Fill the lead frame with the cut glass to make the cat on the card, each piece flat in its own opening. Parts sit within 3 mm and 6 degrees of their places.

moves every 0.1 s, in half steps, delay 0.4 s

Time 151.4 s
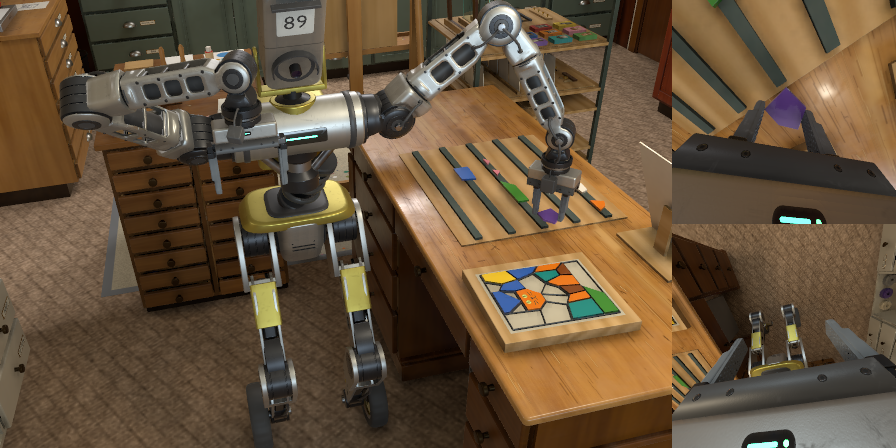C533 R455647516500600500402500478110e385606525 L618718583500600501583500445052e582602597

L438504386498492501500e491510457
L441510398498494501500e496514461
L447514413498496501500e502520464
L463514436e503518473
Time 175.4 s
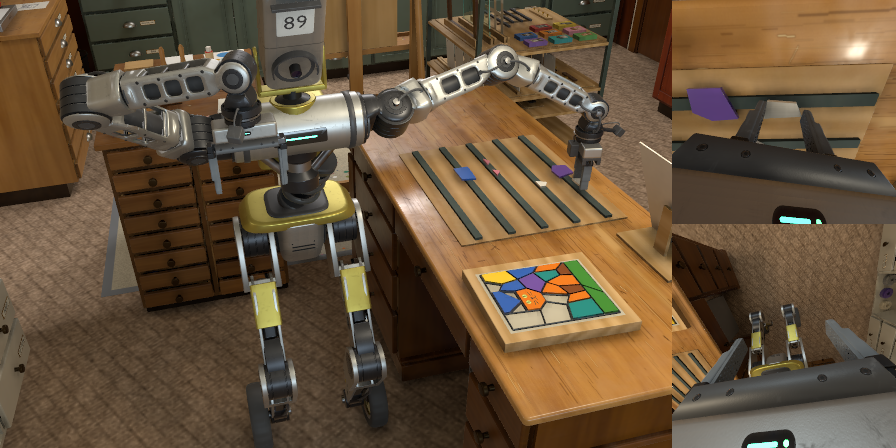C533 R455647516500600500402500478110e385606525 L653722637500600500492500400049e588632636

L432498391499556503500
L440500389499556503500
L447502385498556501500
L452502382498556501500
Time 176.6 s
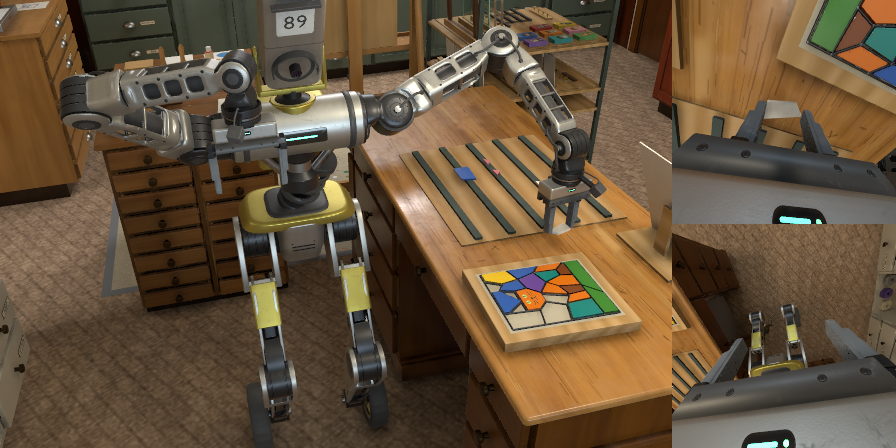C533 R455647516500600500402500478110e385606525 L619717568500600500403500475049e593630624

L469512391500546500500
L473516405499536498500e492588414
L479516429499524498500
L487512454499512498500
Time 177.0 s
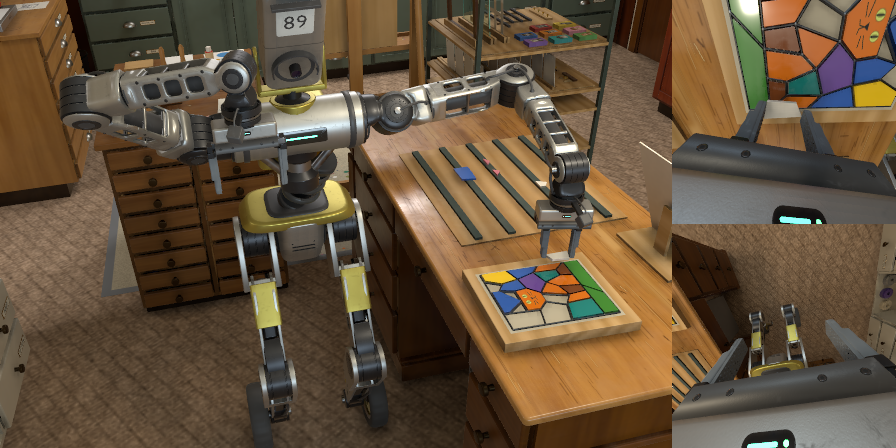C533 R455647516500600500402500478110e385606525 L611717542500600500402500518049e599654609

L492508479500506500500
L497504495
hold
hold
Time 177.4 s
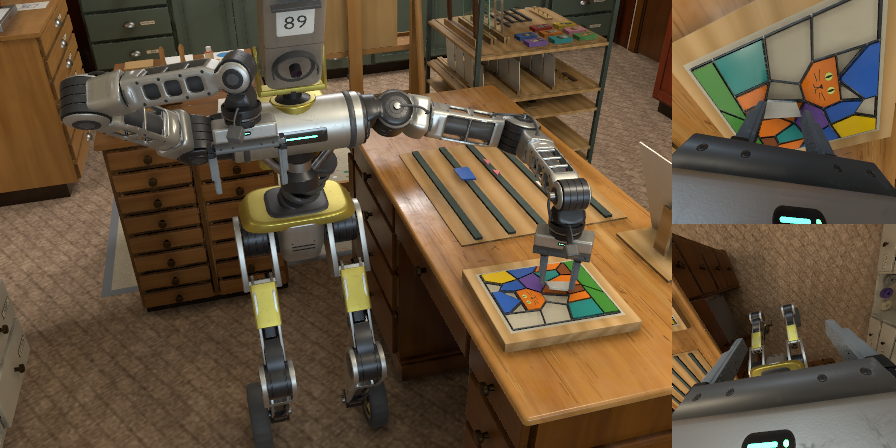C533 R455647516500600500402500478110e385606525 L606720524500600500409500540049e597668594

hold
hold
hold
L500504500
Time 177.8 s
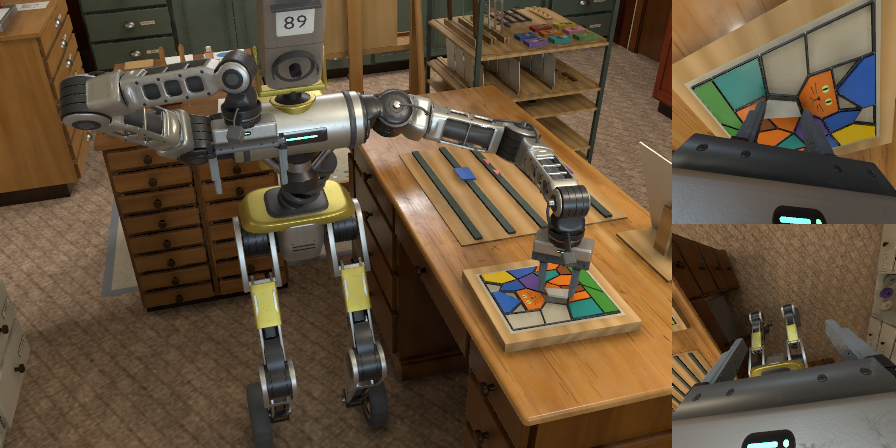C533 R455647516500600500402500478110e385606525 L606721522500600500409500542049e597669594

L500510500
L500514500
L500512500
hold
L500502500500500500510
L500500500500500500505
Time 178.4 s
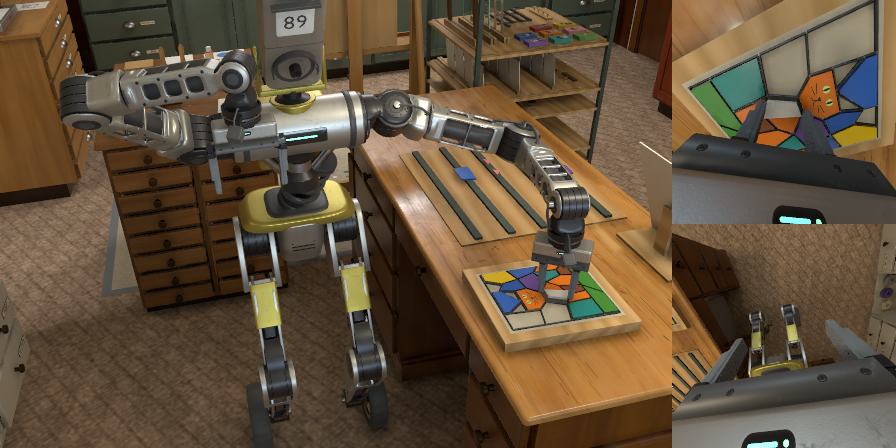C533 R455647516500600500402500478110e385606525 L606723522500600500409500542049e597669594

hold
hold
hold
hold
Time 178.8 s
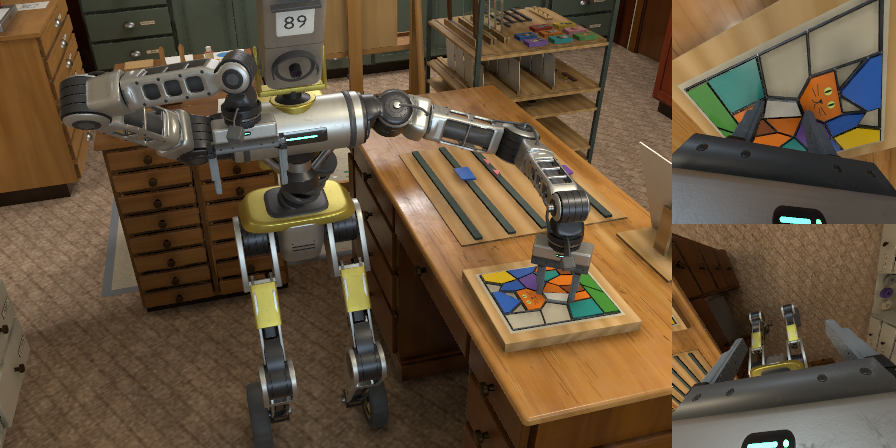C533 R455647516500600500402500478110e385606525 L606724522500600500409500542054e597669594

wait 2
L500486500
L502474503500498500500
L508474521500486500500
L513480546500474500523
L521486571498460501500
L529490590498448501500
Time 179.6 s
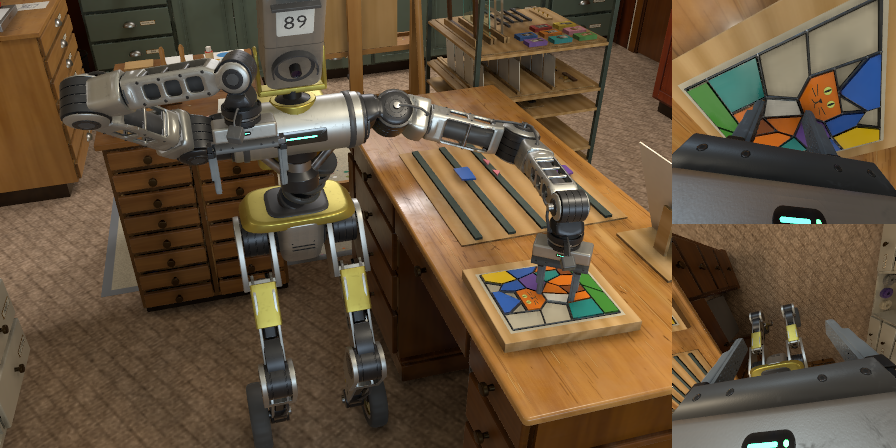C533 R455647516500600500402500478110e385606525 L606722522500600500409500542054e597668594

L533494605500444500500
L534498614500444500500
L535498616501442502500e473382564
L538498617501442502500
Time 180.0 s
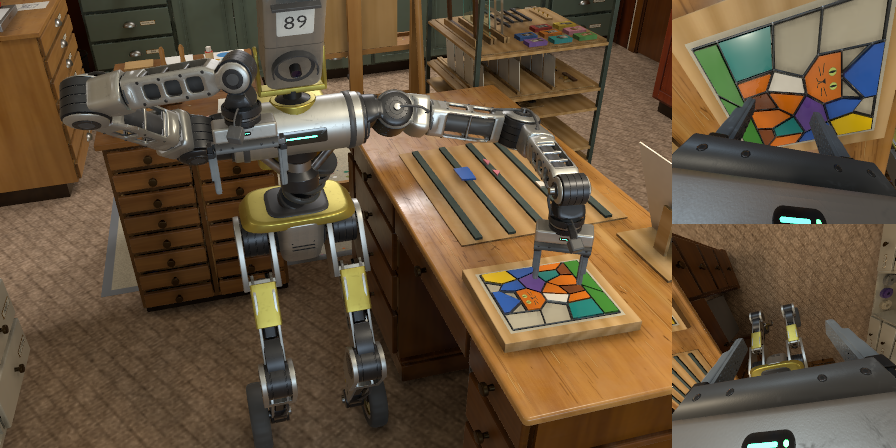C533 R455647516500600500402500478110e385606525 L609718534500600500402500519077e599656608

L538500617500442500500
L538500617500442500500
L537500615500442500500
L537500615500442500500
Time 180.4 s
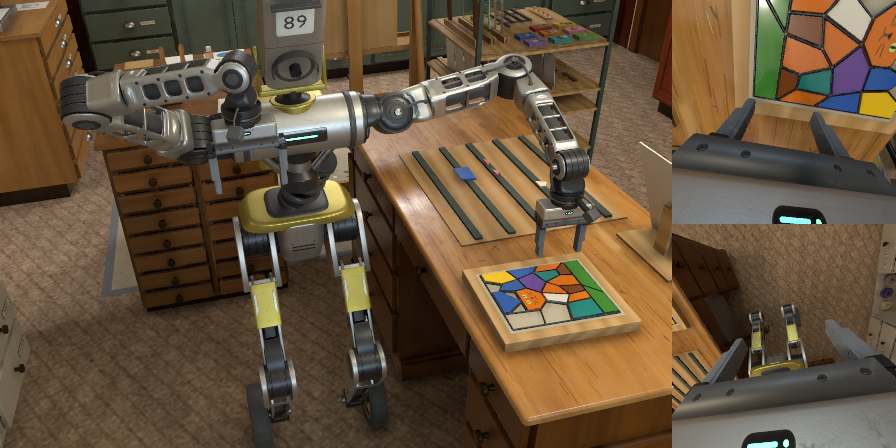C533 R455647516500600500402500478110e385606525 L616717558500600500403500476077e594631622

L535500616501444502500
L538500617501444502500
L538500617502442499500e480496530
L537500615502442499500
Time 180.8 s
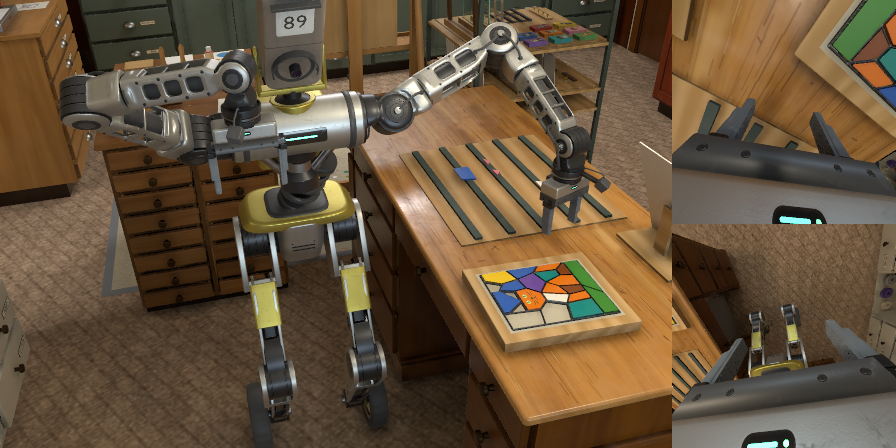C533 R455647516500600500402500478110e385606525 L624717584500600499423500437077e586619630

L535500616500444500500
L537500615500444500500
L537500615502442499500
L535500616503442501500
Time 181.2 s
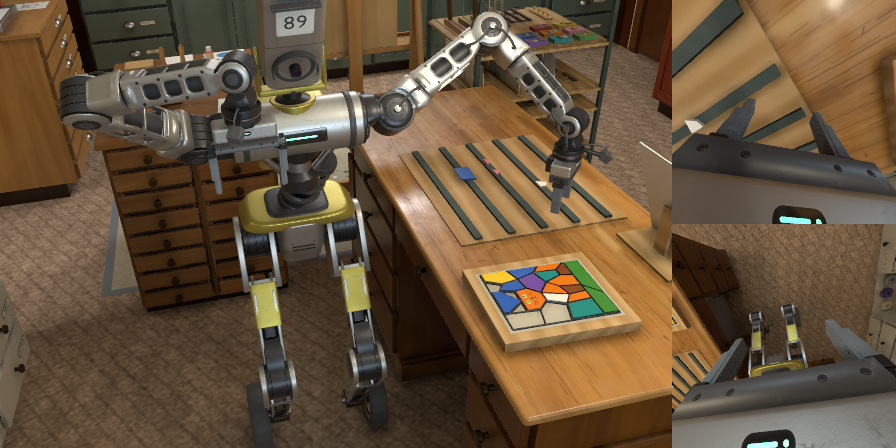C533 R455647516500600500402500478110e385606525 L632717609500600500457500410077e581618637

L536502618501444502500
L536504613500444500500
L534508603502452499500
L529512590502462499500
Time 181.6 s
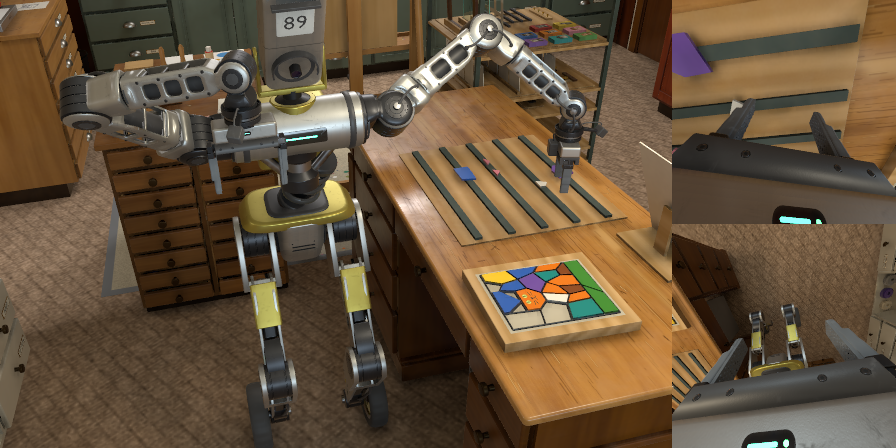C533 R455647516500600500402500478110e385606525 L640717635500600500499500400077e581622641

L522512566502476499500
L515510542502488499500
L508504521
hold
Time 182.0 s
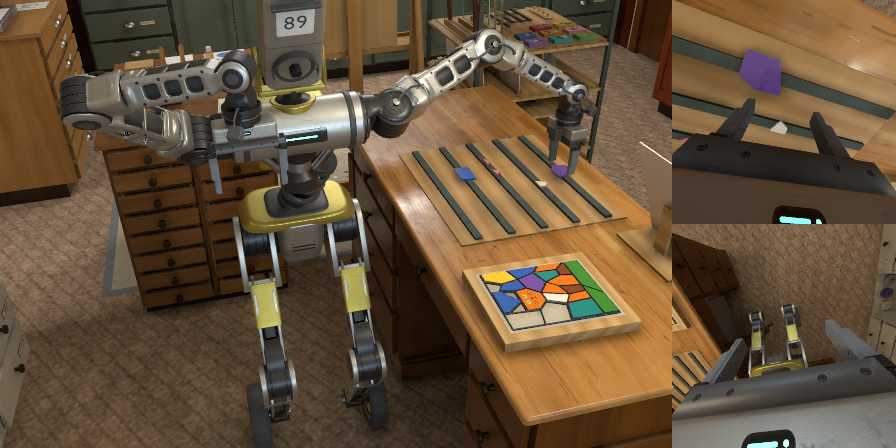C533 R455647516500600500402500478110e384606525 L647719658500600499537499407077e585634642

hold
hold
hold
L500516500500498500500
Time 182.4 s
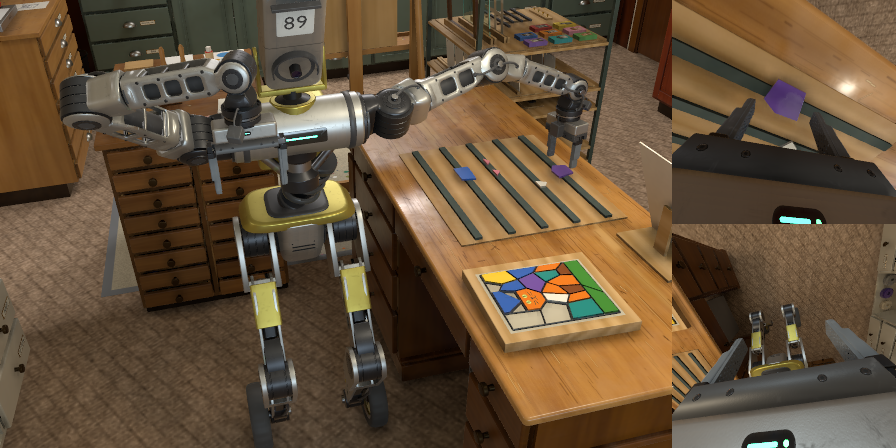C533 R455647516500600500402500478110e385606525 L649720666500600499545499411077e586640642

L501532502500496500500
L502538499500496500500e499532505
L500530500e499530510
L499518503e499520505
Le499512505
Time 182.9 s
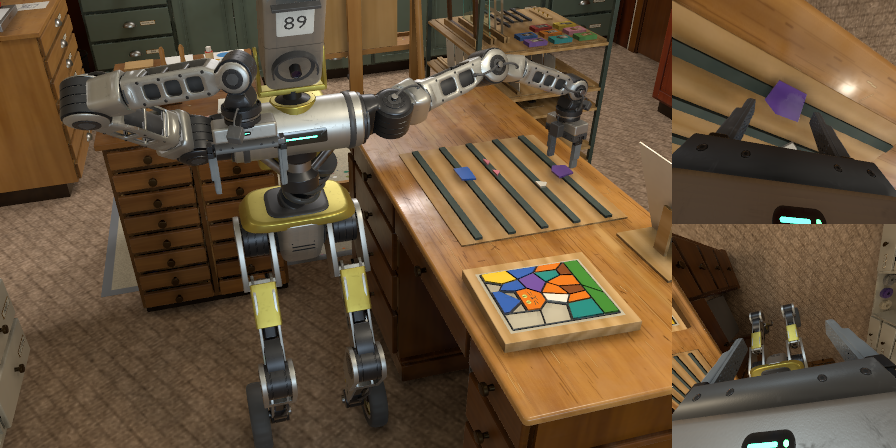C533 R455647516500600500402500478110e385606525 L649722666500600500546500411077e587643641

hold
hold
hold
L501500497500500500481
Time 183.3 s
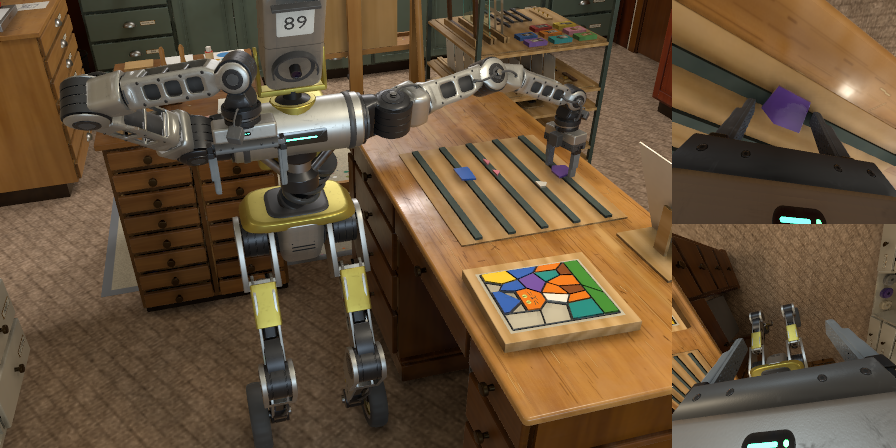C533 R455647516500600500402500478110e385606525 L649728666500600500547500412077e586648643

hold
hold
hold
hold
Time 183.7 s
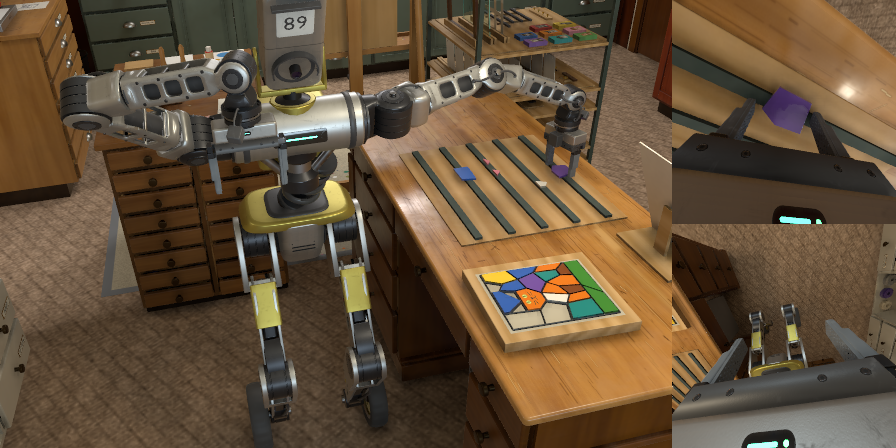C533 R455647516500600500402500478110e385606525 L649728666500600500547500412065e586648643

L500500500500500500497
L500500500500500500497
L500500500500500500497
L500500500500500500497
L500498500500500500497
L500486500500500500497
L498472497500500500497
L492464479500500500497
L485466453500502500500
L476468424500506500500
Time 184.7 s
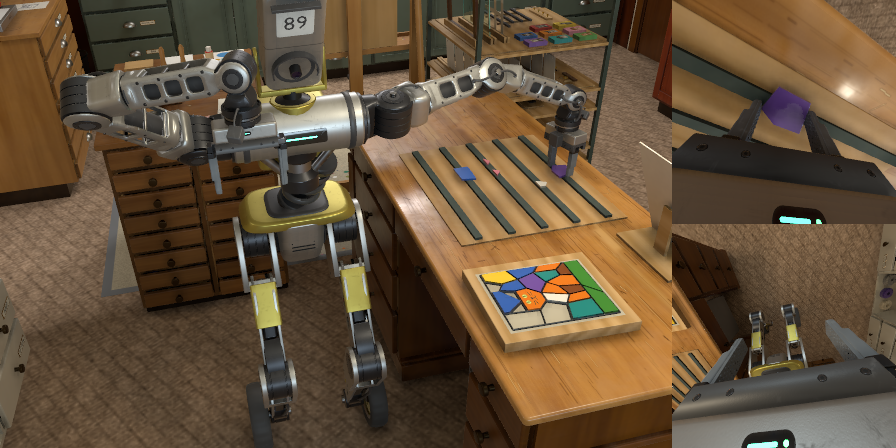C533 R455647516500600500402500478110e385606525 L650727666500600500547500412061e586647643

L470472400500508500500
L463482385498508501497
L461494377498506501500
L462500374498506501497e498458476
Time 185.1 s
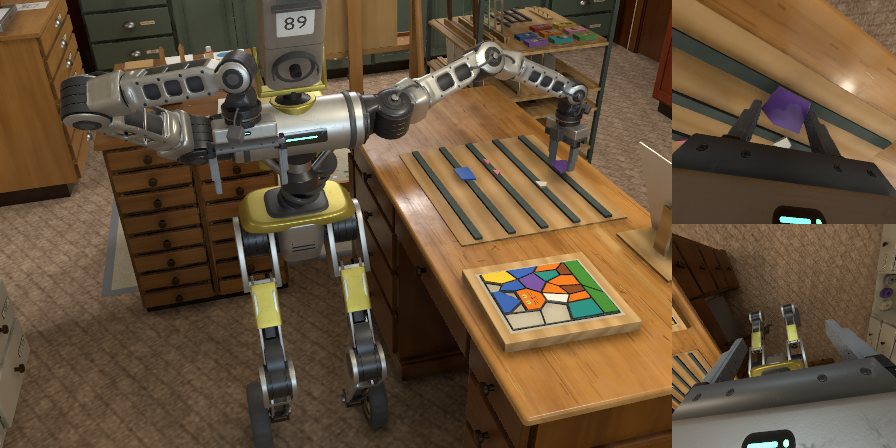C533 R455647516500600500402500478110e385606525 L647720657500600500545500411061e583633644

L462500374498508501500e501468474
L460500375497508499500
L459500374500506500500
L461500373500506500500
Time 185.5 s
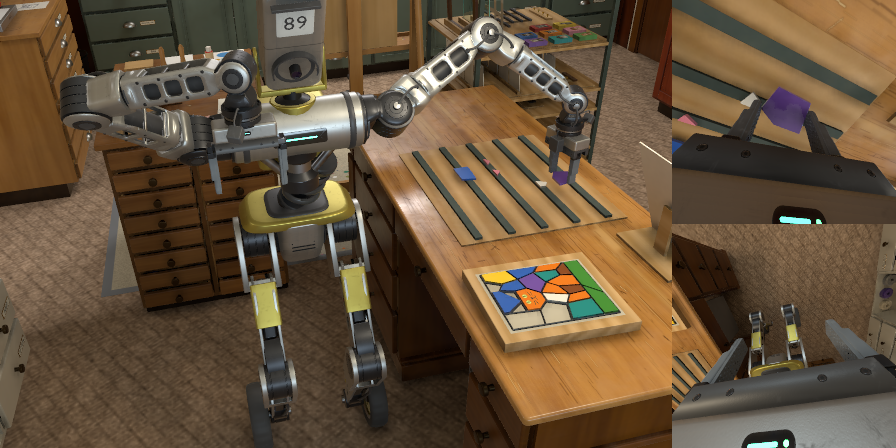C533 R455647516500600500403500478110e385606525 L639717631500600501540501409061e581620639

L460500375498508501500
L460500375498508501500e519504461
L462500374498506501500
L462500374498506501500
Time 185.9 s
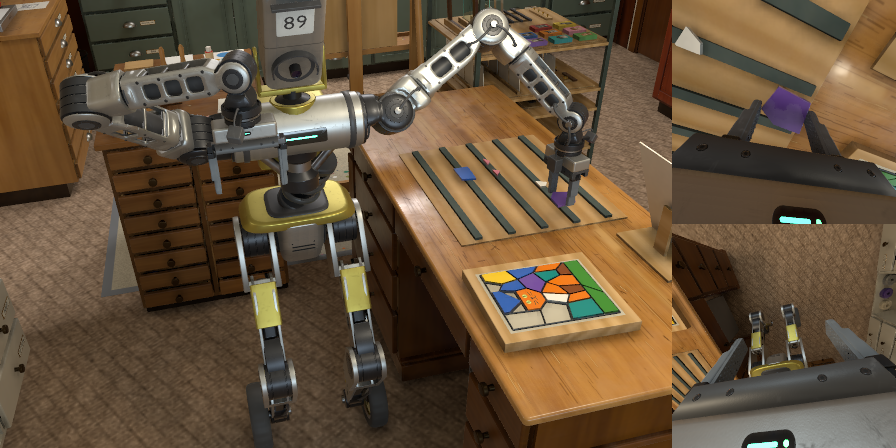C533 R455647516500600500402500478110e385606525 L630717603500600501535501406061e583614629

L462500374500506500500
L462500374499508498500
L463500380497508499500
L472498412e525556476
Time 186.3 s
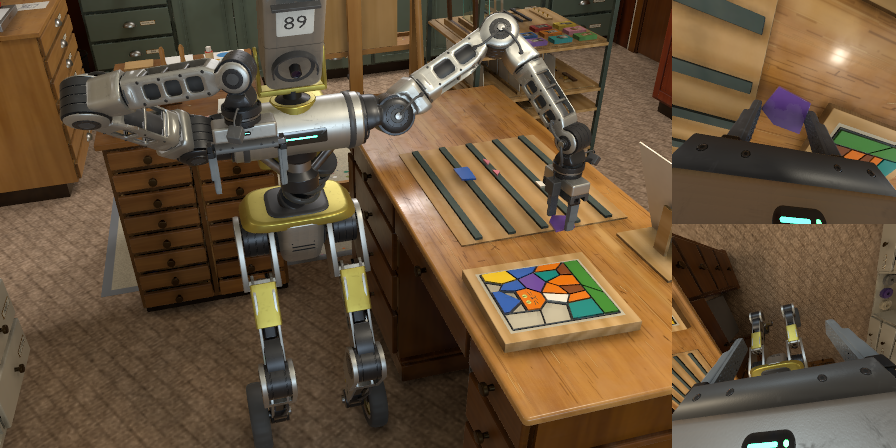C533 R455647516500600500402500478110e385606525 L622717576500600500530500405061e588616620

L485498446498502501500e519554493
L490498462e515550498
L489498465500502500500e513554499
L488500463499504498500e514574496
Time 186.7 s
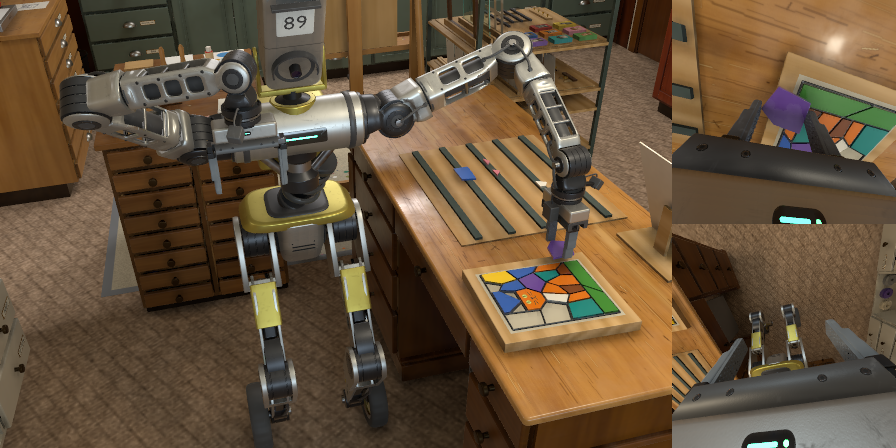C533 R455647516500600500402500478110e385606525 L615717552500600501526501403061e595626611

L493500467e511600507
L496500472e504632502
L491500461e494642478
L481502444500502500500
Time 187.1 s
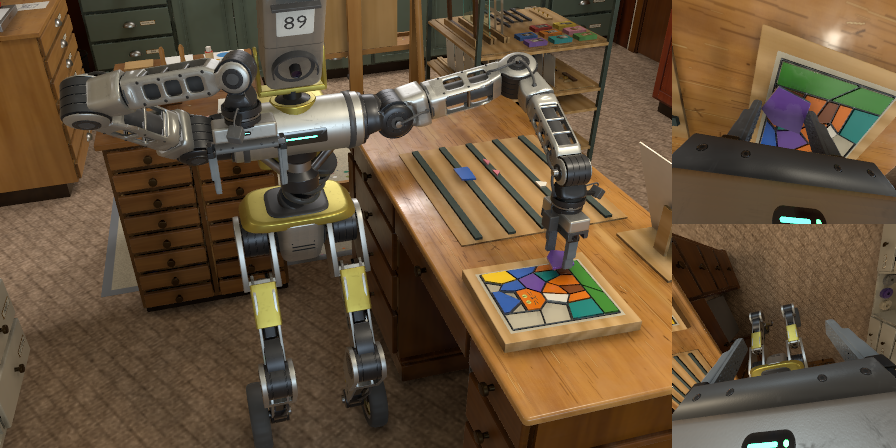C533 R455647516500600500402500478110e385606525 L612717544500600500524500403061e598640611

L476502431500504500500
L478502430500504500497
L476510424500504500497
L473516414499504498500
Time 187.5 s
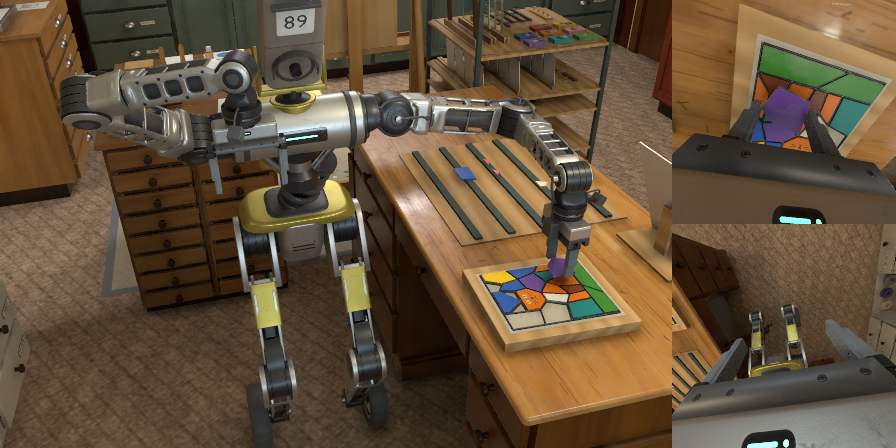C533 R455647516500600500402500478110e385606525 L610717535500600500523500403061e597667606

L475516425499504498497
L483512447499502498497
L492508475
hold
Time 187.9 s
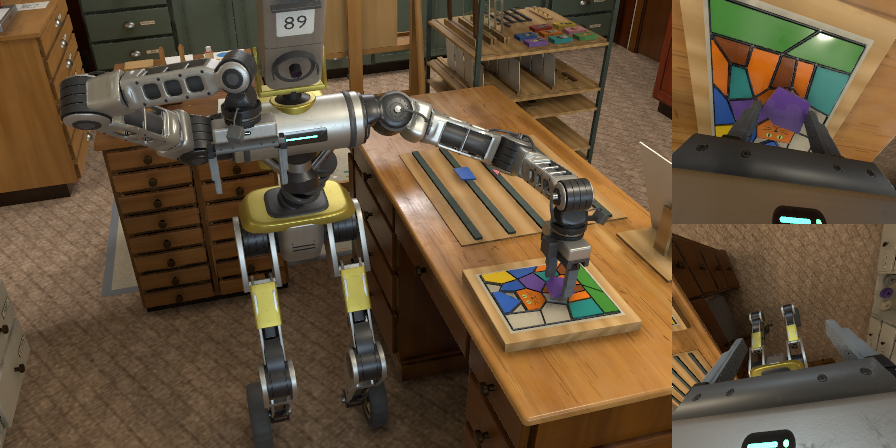C533 R455647516500600500402500478110e385606525 L605719518500600500520500402061e593678588

L500500500
hold
hold
hold
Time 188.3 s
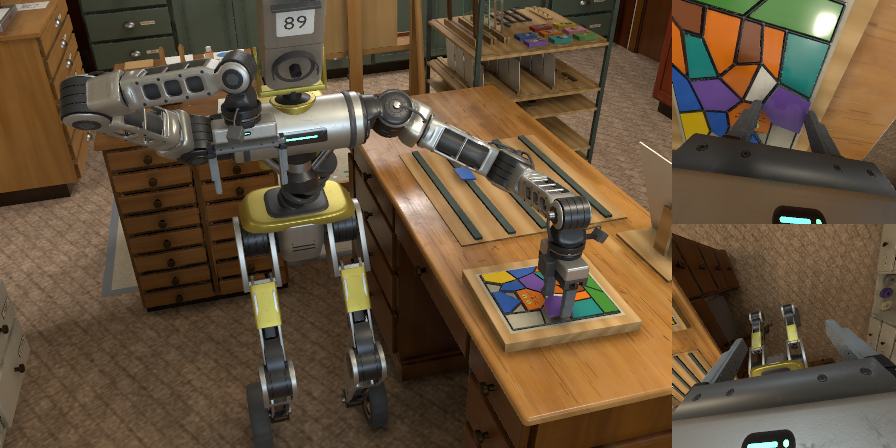C533 R455647516500600500402500478110e385606525 L603721511500600500519500402061e591680581

hold
L500506500
L500512500
L500514500501502502500
L500512500
L499506498500500500500
L500502500499500498510
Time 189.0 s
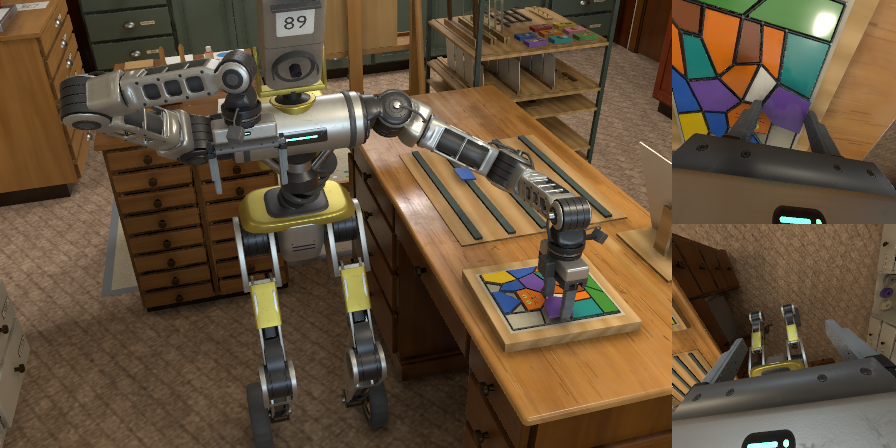C533 R455647516500600500402500478110e385606525 L603722511500600500519500402061e590681581

L500500500500500500505
L500500500
hold
hold
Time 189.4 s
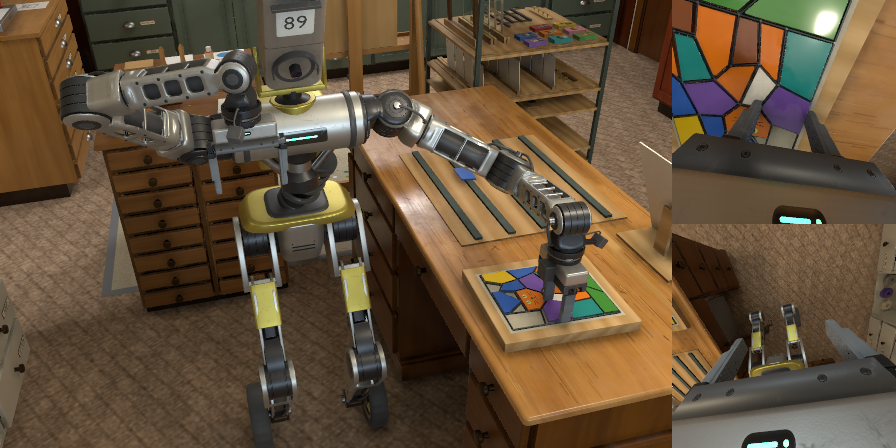C533 R455647516500600500402500478110e385606525 L603724511500600500518500402069e590681581

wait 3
L500490500
L500480500
L503484498
L506496494
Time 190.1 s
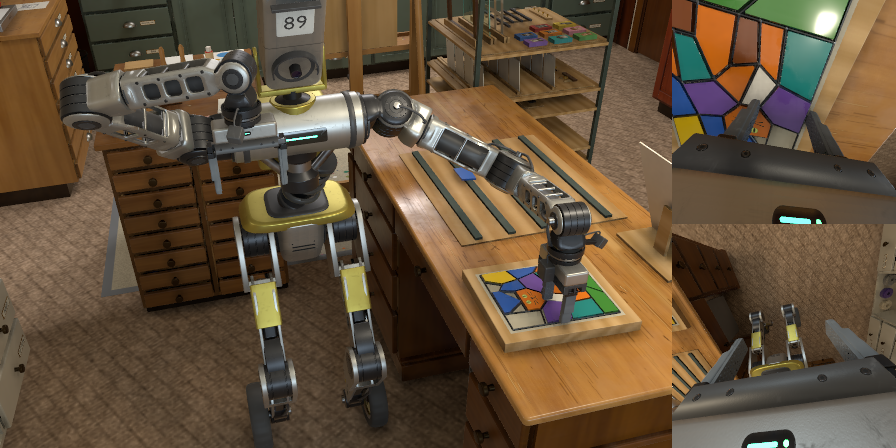C533 R455647516500600500402500478110e385606525 L603724511500600500519500402066e590681581

hold
hold
hold
L500500500500500500460
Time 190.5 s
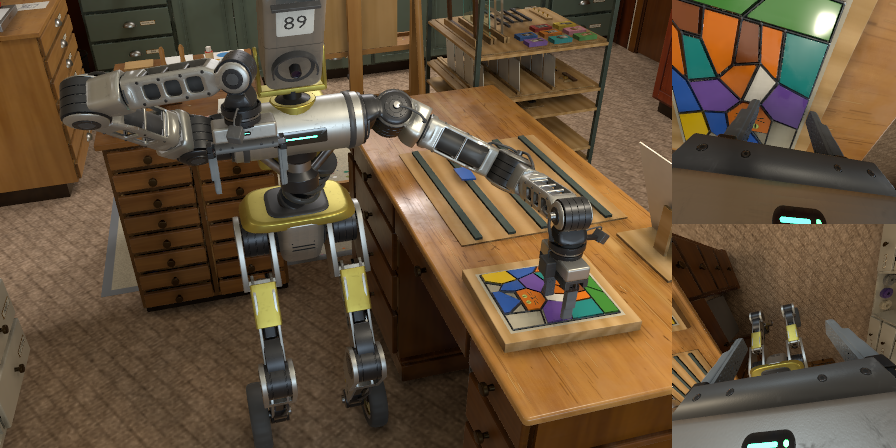C533 R455647516500600500402500478110e385606525 L603721510500600500519500402066e590680580

L500500500500500500460
L500500500500500500460
L500500500500500500474
hold
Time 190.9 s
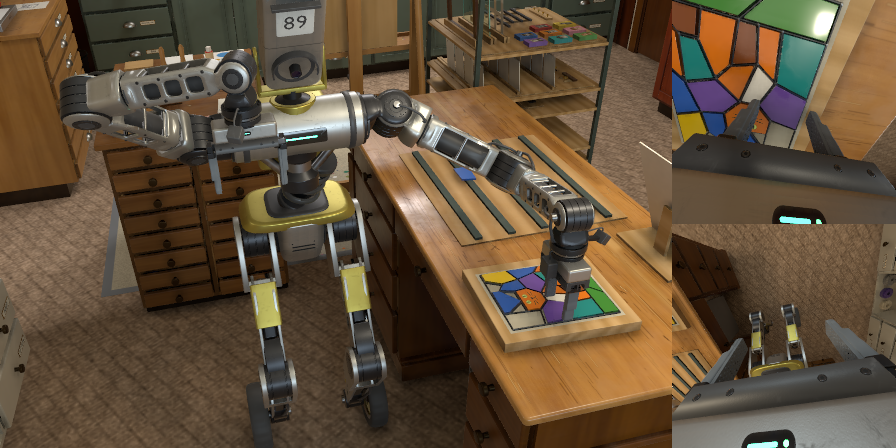C533 R455647516500600500402500478110e385606525 L603721510500600500519500402051e590680580

hold
L500504500
L500510500
L500514500
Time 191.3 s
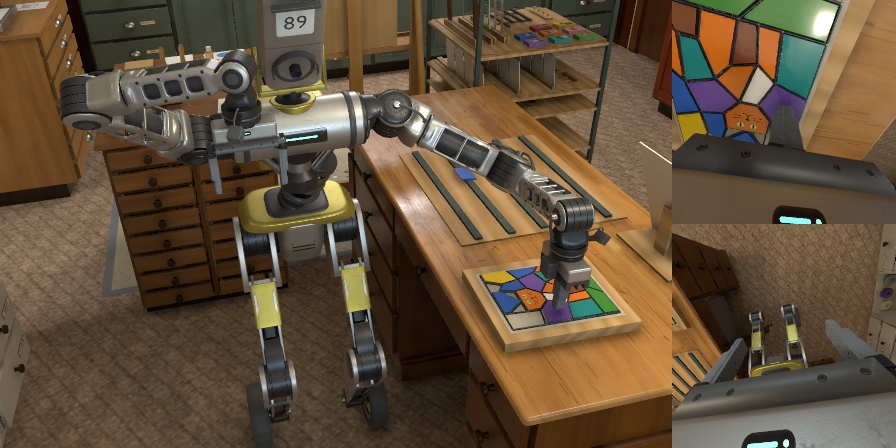C533 R455647516500600500402500478110e385606525 L603721510500600500519500402000e590680580

L500512500
L500508500
hold
L497506499500500500500
L496506500
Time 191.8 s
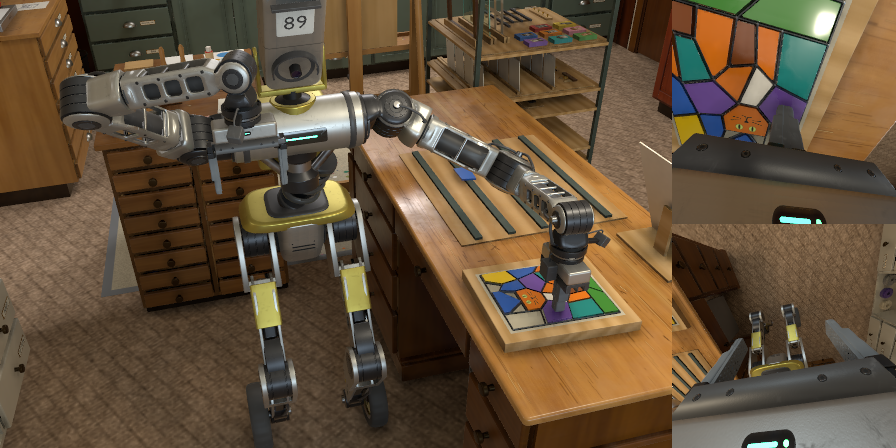C533 R455647516500600500402500478110e385606525 L603723510500600500519500402000e590681580

L493504500
L493504500
hold
hold
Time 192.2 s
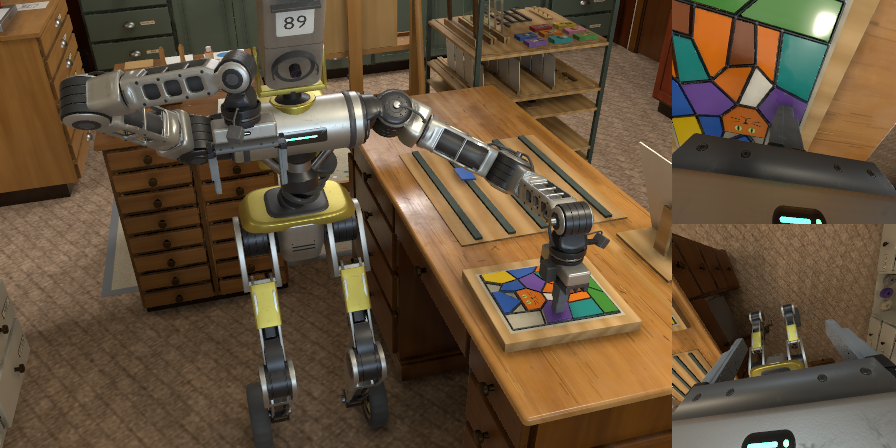C533 R455647516500600500402500478110e385606525 L603724510500600500519500402000e590681580

L500494500
L500482500
L500470500500500500540
L500462500500500500540
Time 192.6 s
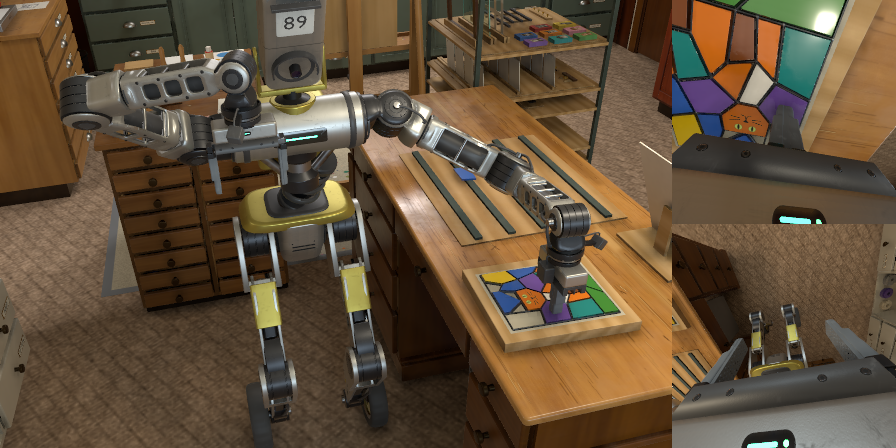C533 R455647516500600500402500478110e385606525 L602724510500600500519500402000e590681580

L500468500500500500540
L501486502500500500523
hold
L500500500
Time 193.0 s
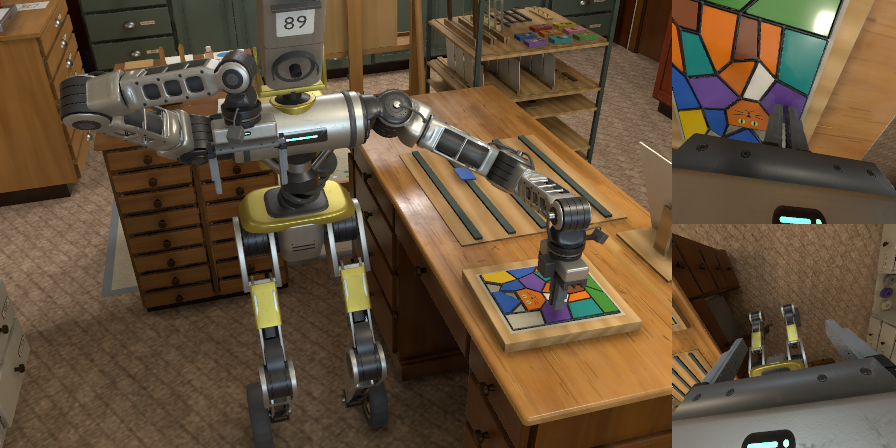C533 R455647516500600500402500478110e385606525 L602718510500600500518500402037e591679580

hold
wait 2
L506500522500502500485
L512500549500506500500
L519502577500510500500
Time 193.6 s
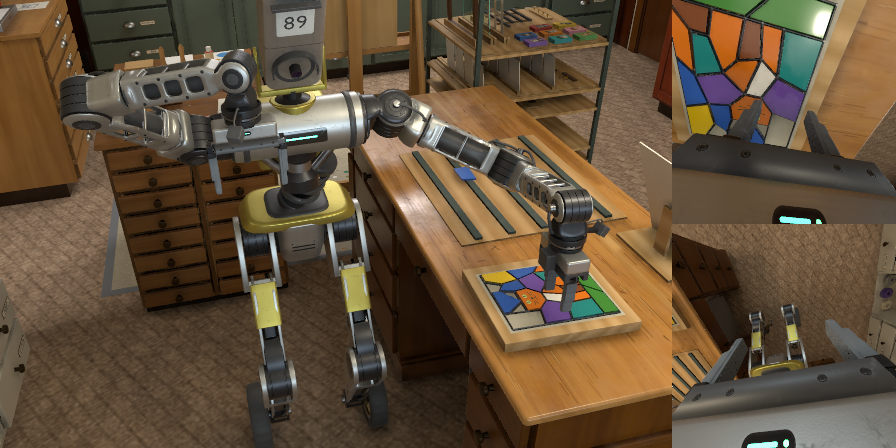C533 R455647516500600500402500478110e385606525 L602716510500600500518500402060e591679579

L521502592500512500500
L519500588500510500500
L516498576501508502500
L516500572501508502500
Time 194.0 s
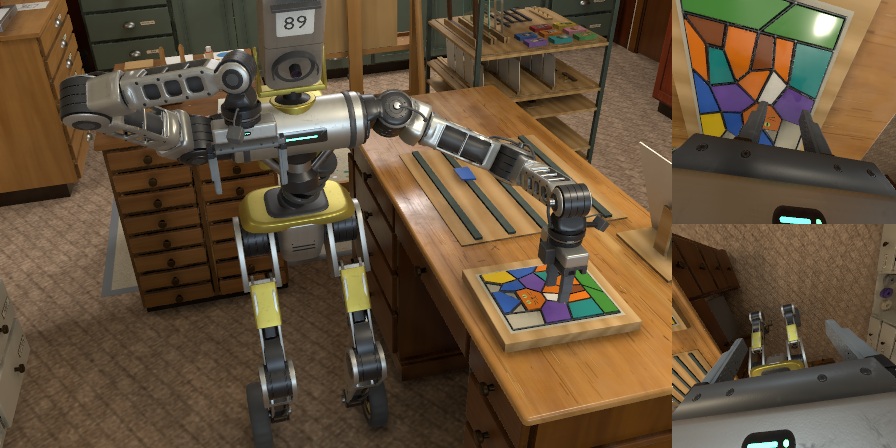C533 R455647516500600500402500478110e385606525 L604717520500600500514500401045e594676590

L513500566500508500500e510348557
L510498561500508500500e495332528
L513498562501506502500e482362517
L516500563501506502500
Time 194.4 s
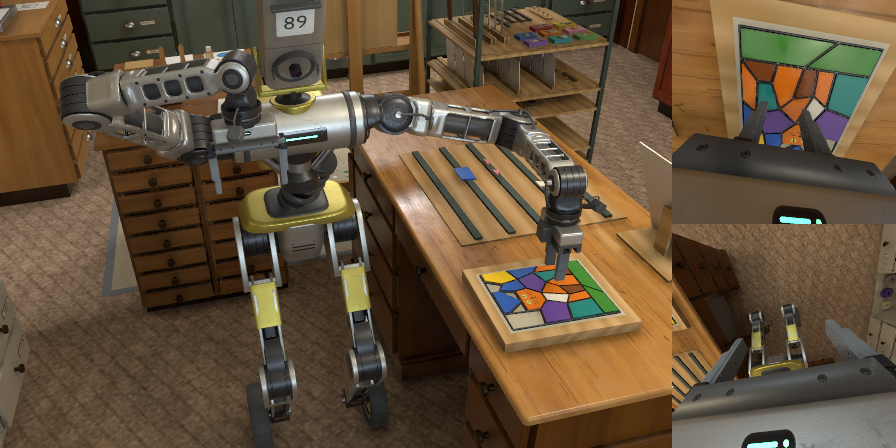C533 R455647516500600500402500478110e385606525 L608717537500600500508500400045e598660609

L519500577500508500500
L523500600500510500500
L526500617500512500500
L529500622501512502500
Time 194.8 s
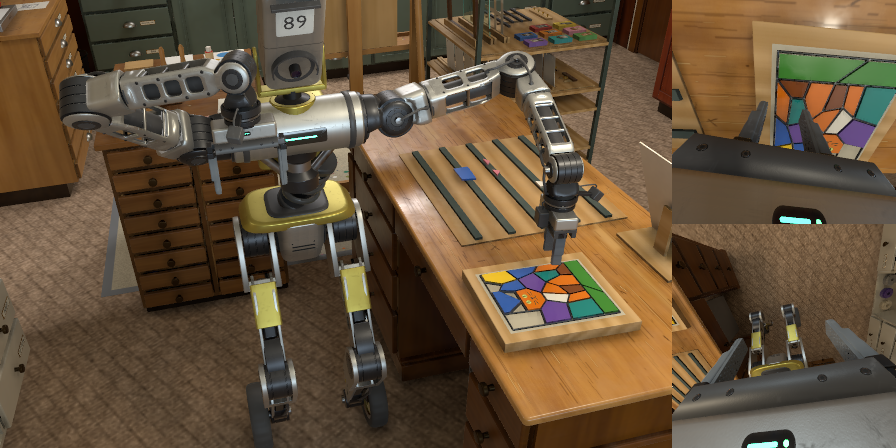C533 R455647516500600500402500478110e385606525 L611717551500600500502500400045e596631614

L527500623503512501500
L527500623502514499500
L526500621500514500500
L527500623501514502500
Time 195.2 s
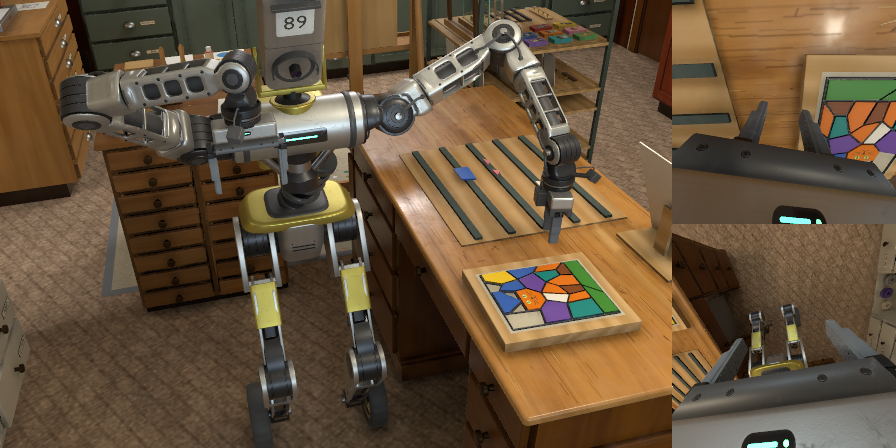C533 R455647516500600500402500478110e385606525 L616717574500600499494499400045e587617624

L527500623503514501500e471506554
L526500621502514499500e471512554
L528502620502514499500e474516547
L527502623503512501500e478524545
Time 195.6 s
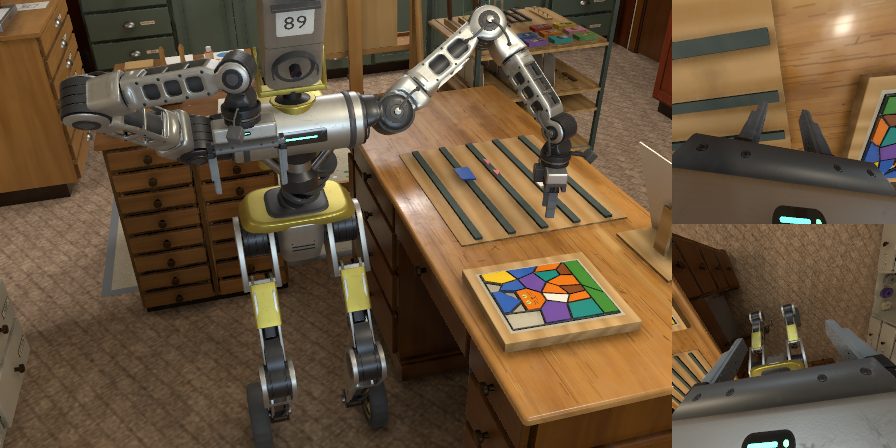C533 R455647516500600500402500478110e385606525 L622717601500600499484499401045e580613635

L525506615501512502500e482528541
L523512603500510500500e490532531
L518516580502508499500e494528522
L513514555
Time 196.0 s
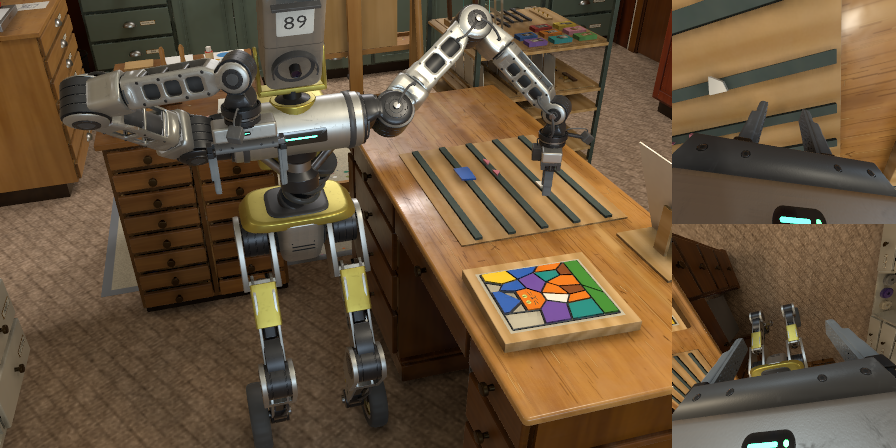C533 R455647516500600500402500478110e385606525 L627717627500600500475500403045e574617646

L507508533
hold
L501500502
hold
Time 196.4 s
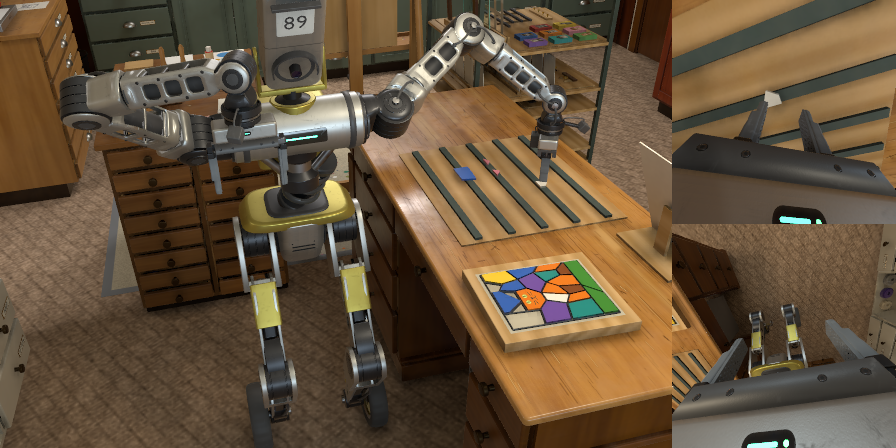C533 R455647516500600500402500478110e385606525 L631720645500600500469500405045e572623651

hold
hold
L500518500500498500500
L500534500500494500500
L500536500
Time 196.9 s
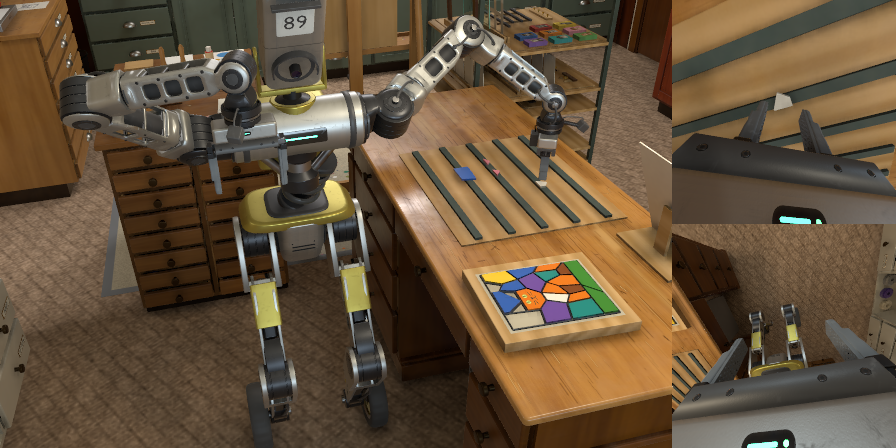C533 R455647516500600500402500478110e385606525 L631720647500600500469500405045e572624652

L500530500
L498518501500498500500
hold
hold
